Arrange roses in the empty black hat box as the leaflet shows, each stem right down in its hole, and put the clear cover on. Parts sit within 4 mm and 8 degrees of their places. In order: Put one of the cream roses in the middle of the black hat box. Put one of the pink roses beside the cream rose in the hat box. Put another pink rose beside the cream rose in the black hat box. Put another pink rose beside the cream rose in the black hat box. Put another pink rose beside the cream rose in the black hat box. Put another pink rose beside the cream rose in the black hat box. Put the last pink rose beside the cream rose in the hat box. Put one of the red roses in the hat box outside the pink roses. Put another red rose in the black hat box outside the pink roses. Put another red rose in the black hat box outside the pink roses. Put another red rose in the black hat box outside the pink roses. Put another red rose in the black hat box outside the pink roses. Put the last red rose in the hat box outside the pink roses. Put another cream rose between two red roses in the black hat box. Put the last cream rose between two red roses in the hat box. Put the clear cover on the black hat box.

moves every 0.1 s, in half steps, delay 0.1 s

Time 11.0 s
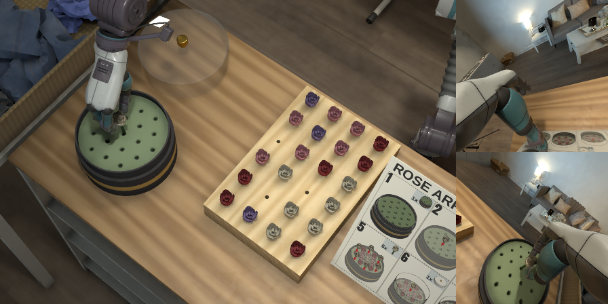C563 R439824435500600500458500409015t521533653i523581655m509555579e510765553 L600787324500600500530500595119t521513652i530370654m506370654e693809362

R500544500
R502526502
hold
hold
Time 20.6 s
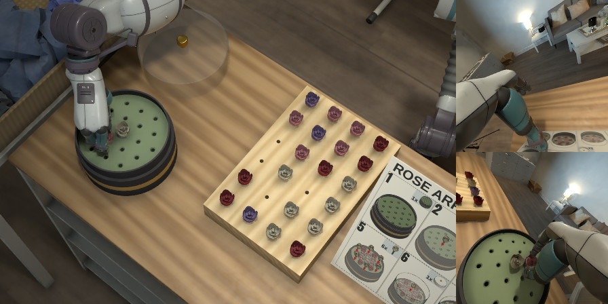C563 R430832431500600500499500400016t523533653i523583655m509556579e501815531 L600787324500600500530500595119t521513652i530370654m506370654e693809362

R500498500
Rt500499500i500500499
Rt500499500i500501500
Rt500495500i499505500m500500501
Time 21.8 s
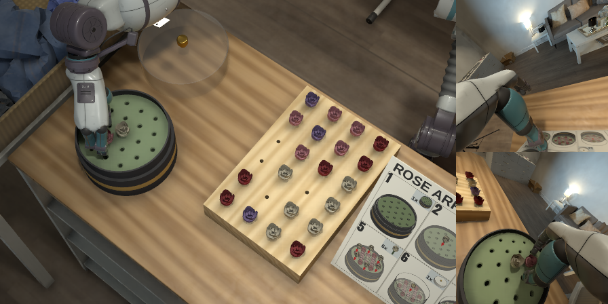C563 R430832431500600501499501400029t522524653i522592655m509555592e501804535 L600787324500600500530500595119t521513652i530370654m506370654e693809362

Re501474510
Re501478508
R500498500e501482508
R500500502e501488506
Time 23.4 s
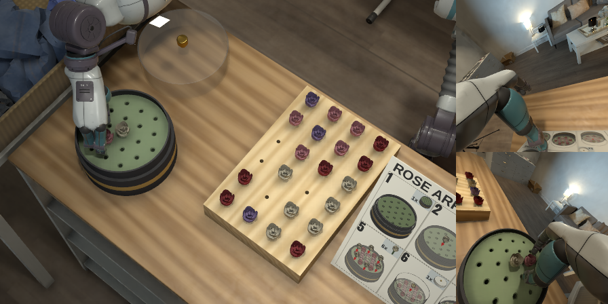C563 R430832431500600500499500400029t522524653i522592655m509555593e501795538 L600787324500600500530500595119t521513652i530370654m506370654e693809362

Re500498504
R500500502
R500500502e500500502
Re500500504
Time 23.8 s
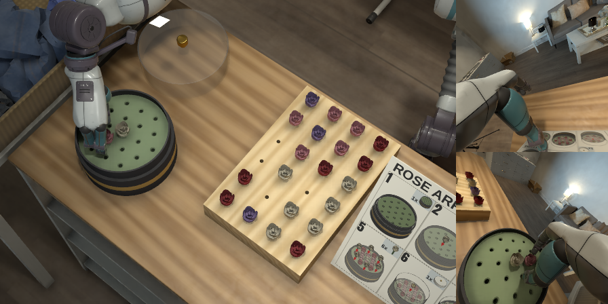C563 R430832431500600500499500400029t522524653i522592655m509555593e501796538 L600787324500600500530500595119t521513652i530370654m506370654e693809362

Re500498500
R500500500500502500500e500492504 Le500500498
hold
R500500500
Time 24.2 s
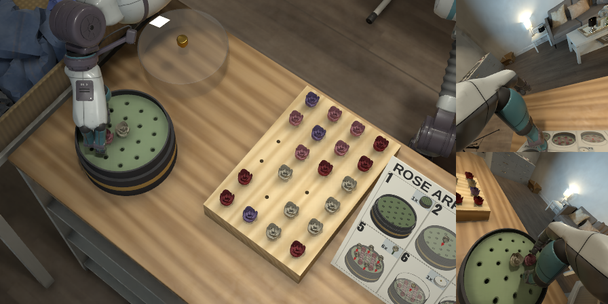C563 R430832431500600500499500400029t522524653i522592655m509555593e501795539 L600787324500600500530500595119t521513652i530370654m506370654e693809362

hold
hold
R498498500
hold
hold
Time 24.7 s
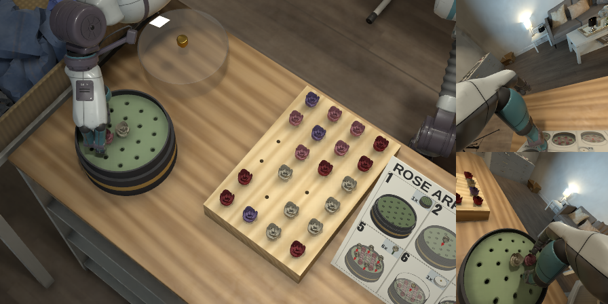C563 R430832431500600500498500400029t522524653i522592655m509555593e501794539 L600787324500600500530500595119t521513652i530370654m506370654e693809362

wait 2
R500498502e500502500
Re500502500
Re500500500
Re500498500
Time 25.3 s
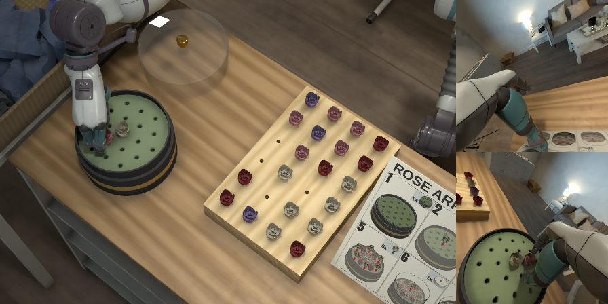C563 R430831431500600500498500400029t522524653i522592655m509555593e501795539 L600787324500600500530500595119t521513652i530370654m506370654e693809362

Re500500500
Re500500500
Re500500500
Re500500500
Re500500500
Re500500500
Re500500500
hold
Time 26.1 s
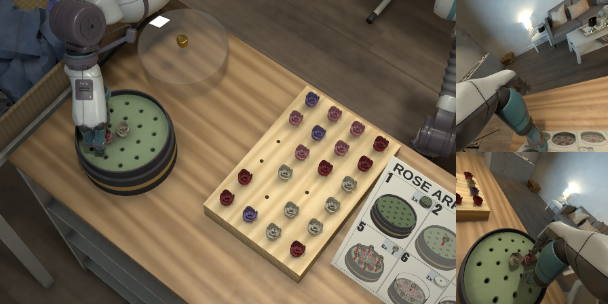C563 R430831431500600500498500400029t522524653i522592655m509555593e501794539 L600787324500600500530500595119t521513652i530370654m506370654e693809362

hold
R500474500
R506452501
R538442503
R576456508
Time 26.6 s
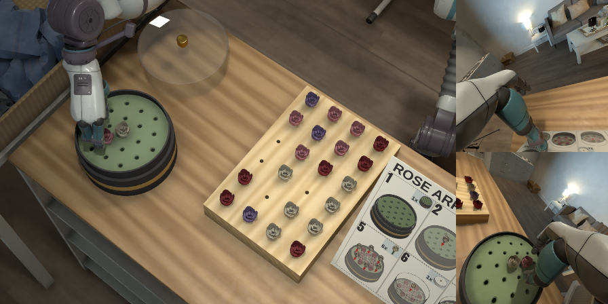C563 R432824431500600500498500400029t522524653i522592655m509555593e501795539 L600787324500600500530500595119t521513652i530370654m506370654e693809362

R603476515500502500500
R615492516
R619502516500502498500
R621504516e526562548
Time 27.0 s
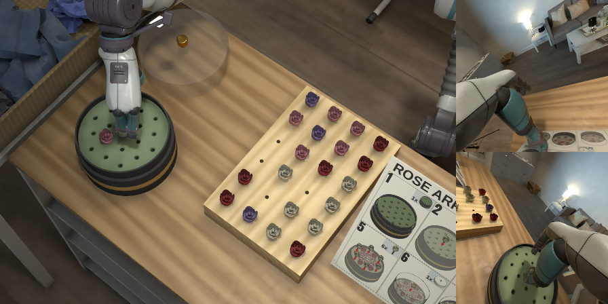C563 R454821434499600500497500400029t522524653i522592655m509555593e505809550 L600787324500600500530500595119t521513652i530370654m506370654e693809362

R621504516500502498500e526550546
R621506516e525548538
R621508516
R621512516500502496500
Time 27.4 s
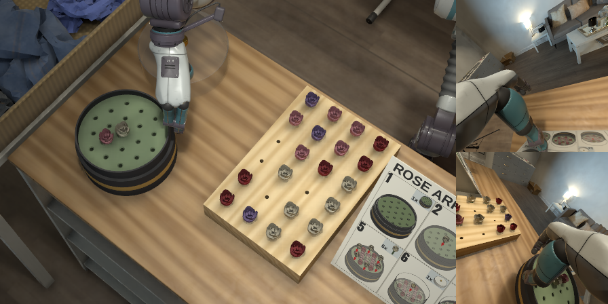C563 R477822438498600500495500400029t522524653i522592655m509555593e510820558 L600787324500600500530500595119t521513652i530370654m506370654e693809362

R619514516
R619516516
R619520516500502498500
R619524516e526528528
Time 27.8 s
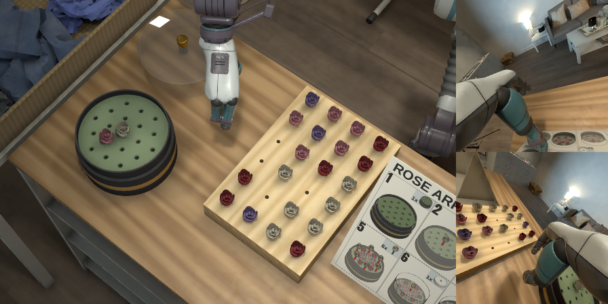C563 R501825441498600500493500400029t522524653i522592655m509555593e516828563 L600787324500600500530500595119t521513652i530370654m506370654e693809362

R619526516
R617524516502500496500
R609524515500502496500
R593520512
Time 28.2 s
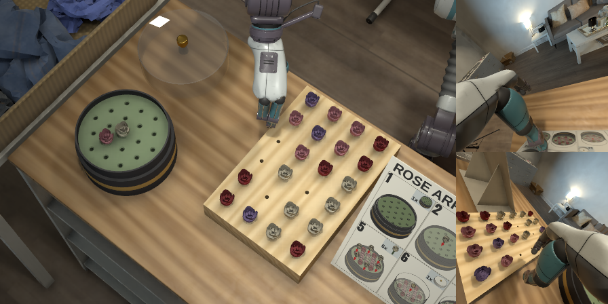C563 R524830445498600500492500400029t522524653i522592655m509555593e520833568 L600787324500600500530500595119t521513652i530370654m506370654e693809362

R558518507
R524512502
R502510500
R498508500
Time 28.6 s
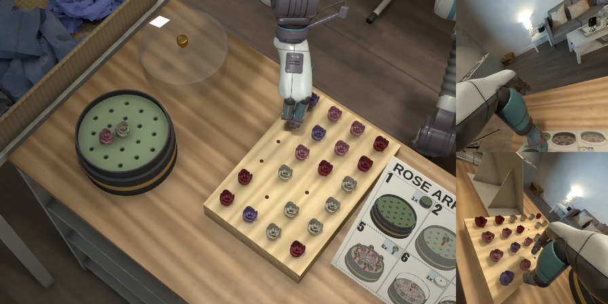C563 R531832446499600500492500400029t522524653i522592655m509555593e522835569 L600787324500600500530500595119t521513652i530370654m506370654e693809362

hold
hold
hold
R500520500t500504500i501495500
R500538500t500506500i501494500
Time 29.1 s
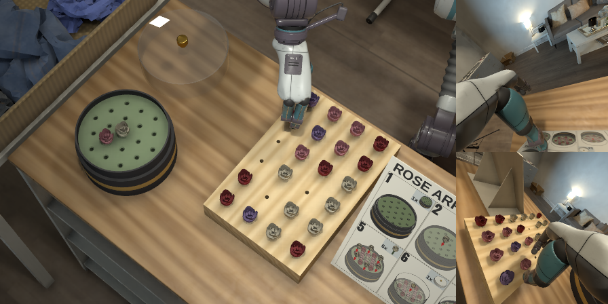C563 R531834446500600500492500400028t522525653i522591655m509555593e522836570 L600787324500600500530500595119t521513652i530370654m506370654e693809362

R500542500i501494500
R500530500t500505500i500494500
R500516500t500504500i500494500
R500508500t499504500i500494500
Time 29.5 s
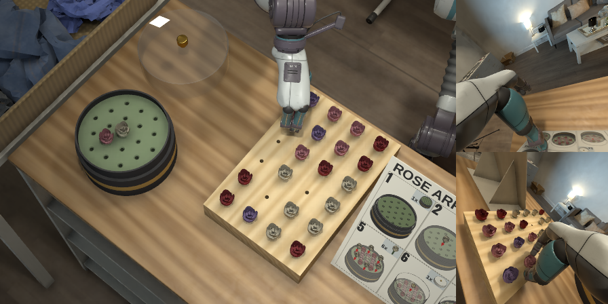C563 R531840446500600500492500400017t522531653i523583655m509555593e525839572 L600787324500600500530500595119t521513652i530370654m506370654e693809362

Rt499505500i500499500
Rt500502499i501496499
Rt501505499i501492498m500500498
Rt502509498i502488497m500499496
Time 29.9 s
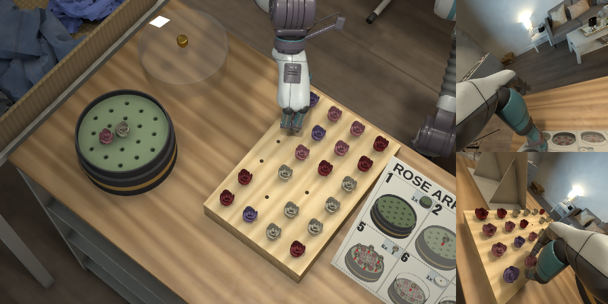C563 R531841446500600500492500400015t521533653i523582655m509555592e525839572 L600787324500600500530500595119t521513652i530370654m506370654e693809362

Rt501510498
R500486500t501511497i502488497m500500496
R500464500m500500496
R500434500t501510498m500500496
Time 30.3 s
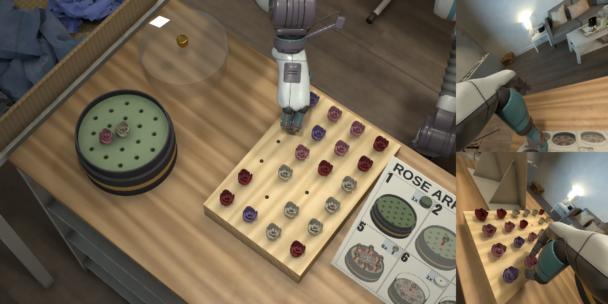C563 R531838446500600500492500400014t522533653i523581655m509554587e524838571 L600787324500600500530500595119t521513652i530370654m506370654e693809362

R500408500502502500500m500500496e459452468
R486396497502508500500e453440462
R460400493502520500500m500500496
R431420486500530500500
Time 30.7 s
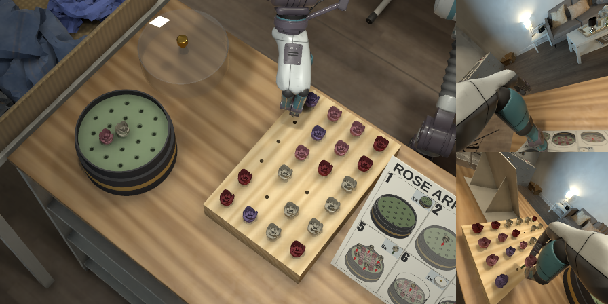C563 R528819445499600500485500401014t522533653i523581655m509554582e516828564 L600787324500600500530500595119t521513652i530370654m506370654e693809362

R407446482500532500500m500501497
R393470479500532500500
R385486478500534500500
R383494478500534502500
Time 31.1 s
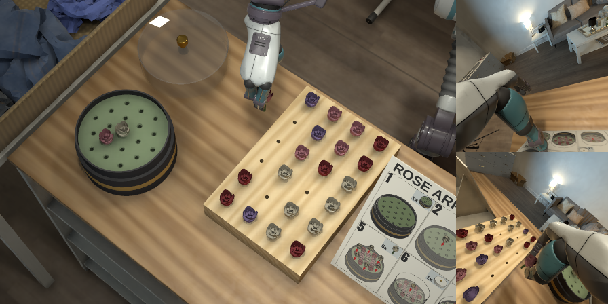C563 R508811441501600500464500407015t522533653i523581655m509555579e512821560 L600787324500600500530500595119t521513652i530370654m506370654e693809362

R383500478502534502500
R383502478502534502500e485464485
R384502476500534502500e485462485
R384502476500534504500
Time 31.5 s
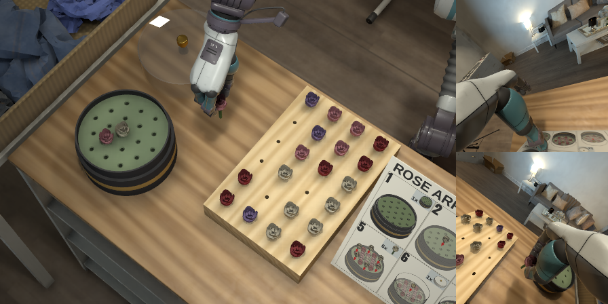C563 R485811436501600501443502418015t522533653i523581655m509555579e508814556 L600787324500600500530500595119t521513652i530370654m506370654e693809362

R385502478500532504500
R385504478500532504500
R383504478500534504500
R383504478500534504500
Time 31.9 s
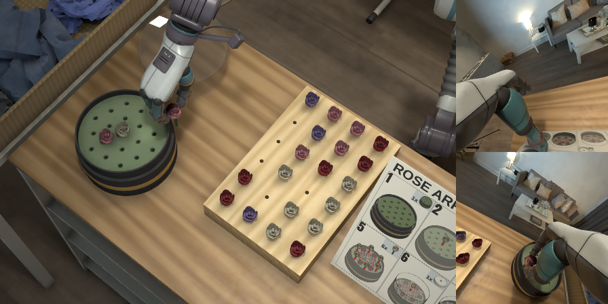C563 R462811432501600501426501432015t522533653i523581655m509555579e505806550 L600787324500600500530500595119t521513652i530370654m506370654e693809362

R383502478500534502500
R393502479500530502500
R409502482500526504500
R437506489500518504500
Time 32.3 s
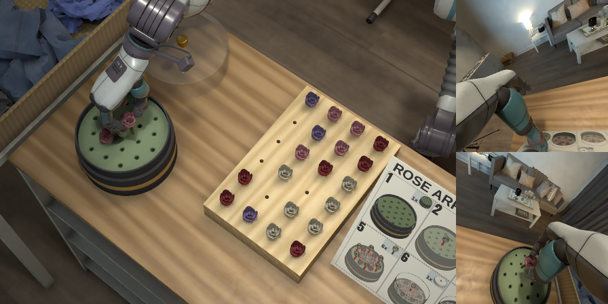C563 R442811427502600501414502449015t522533653i523581655m509555579e502796542 L600787324500600500530500595119t521513652i530370654m506370654e693809362

R468514495500510504500t502511498
R490516499
hold
hold
